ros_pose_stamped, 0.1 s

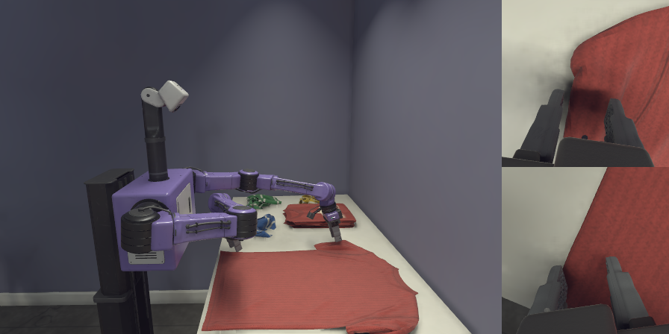R 272 231 844, 25 14 -96, 57 -82 3, 41. L 707 299 848, 26 -1 -97, 8 -100 4, 43. Base. Camera 394 -1051 1456, -4 98 -21, 100 3 -3
right_pose: {position: {x: 0.2716, y: 0.2308, z: 0.8442}, orientation: {x: -0.944, y: -0.297, z: -0.140, w: 0.028}}
right_gripper: {position: 0.0413}
left_pose: {position: {x: 0.7071, y: 0.2986, z: 0.8482}, orientation: {x: 0.991, y: 0.044, z: 0.129, w: 0.013}}
left_gripper: {position: 0.0430}
base: {forward: 0.0000, left: 0.0000, turn_left: 0.000}

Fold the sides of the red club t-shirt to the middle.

right_pose: {position: {x: 0.2709, y: 0.2376, z: 0.8283}, orientation: {x: -0.944, y: -0.296, z: -0.141, w: 0.029}}
left_pose: {position: {x: 0.7170, y: 0.2994, z: 0.8285}, orientation: {x: 0.990, y: 0.044, z: 0.132, w: 0.012}}
base: {forward: -0.0002, left: 0.0000, turn_left: 0.000}
